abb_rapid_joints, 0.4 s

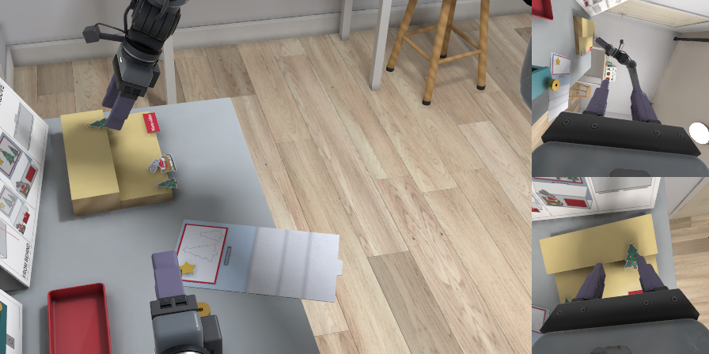R joints 51 64 -74 50 -39 8 -106, 544 -647 84, 45 2 -89, 2 -100 -1, 57. L joints 57 29 -93 78 3 41 -32, 512 -80 241, -1 -100 0, 0 0 100, 41. Torso joints 699. Camera 550 529 911, -19 -74 -65, -97 23 2
T_ROB_R: MoveAbsJ [51.5,64.4,-74.1,50.4,-39.5,8.2,-105.6], vmax, fine, tool0;
T_ROB_R: g_MoveTo 57.4;
T_ROB_L: MoveAbsJ [57.4,28.7,-92.6,78.0,2.5,41.1,-32.4], vmax, fine, tool0;
T_ROB_L: g_MoveTo 40.5;
Set_torso [699.3];

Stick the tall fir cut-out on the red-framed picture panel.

T_ROB_R: MoveAbsJ [55.0,59.9,-76.6,38.0,-40.9,14.2,-111.7], vmax, fine, tool0;
T_ROB_L: MoveAbsJ [57.4,28.7,-92.6,77.9,2.5,41.1,-32.4], vmax, fine, tool0;
